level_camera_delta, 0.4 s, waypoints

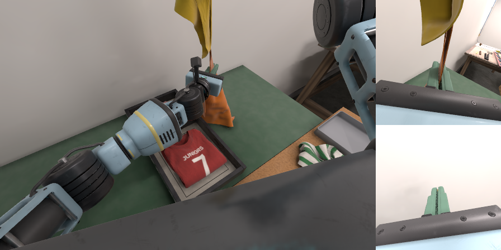R 17 -169 468, -54 13 83, 84 0 54, 2. L 92 352 530, 41 6 91, 91 0 -41, 3. Base. Head -15 52. Camera 1398, 0 79 61, 100 0 0

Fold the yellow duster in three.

R499494500502500501498 L499508500500499500501
